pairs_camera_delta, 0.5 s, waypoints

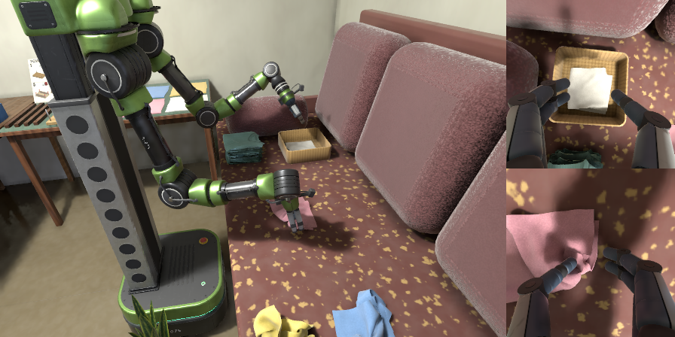R 144 183 1031, 25 79 55, 11 54 -83, 39, tips 0 -29 145, 12 26 147, -12 28 146. L 213 -236 1385, 54 66 52, 15 54 -83, 60, tips 0 39 145, 12 -38 146, -12 -38 146. Base. Camera 1454, -5 -84 -55

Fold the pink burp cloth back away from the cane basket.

R: position x=-10 y=-40 z=-12 rotation rx=+0.5 ry=+0.5 rz=-2.6 grip=+1 thumb thumb_x=+0 thumb_y=-1 thumb_z=+0 index index_x=+0 index_y=+1 index_z=+0 middle middle_x=+0 middle_y=-1 middle_z=+0 | L: grip=+1 thumb thumb_x=+0 thumb_y=+0 thumb_z=+0 index index_x=+0 index_y=+0 index_z=+0 middle middle_x=+0 middle_y=+0 middle_z=+0 | base forward=+0 left=+0 turn_left=+0.0
